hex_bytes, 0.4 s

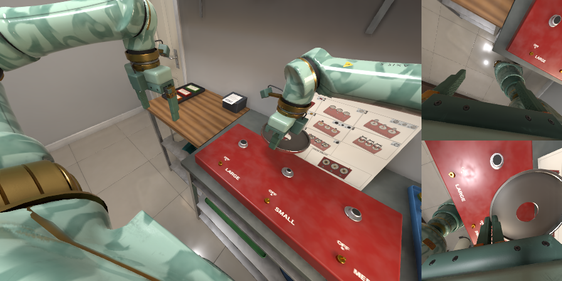R 197 319 298, 0 100 0, 73 0 69, 4. L -150 231 354, 0 100 0, 86 0 -52, 110. Base. Head 31 45. Camera 526, 0 71 70, 100 0 0

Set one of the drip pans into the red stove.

800800800800800800FFF8008008008008008000007D7B3E86F800800
